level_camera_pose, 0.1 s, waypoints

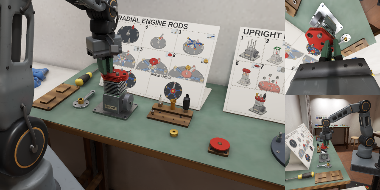R -112 330 777, 0 100 0, -83 1 -56, 10. Base. Camera 488, 1 48 88, 100 -2 0
R472582444500600500417501444010 B500500500

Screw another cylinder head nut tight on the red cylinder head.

R472583444500600501416501445006
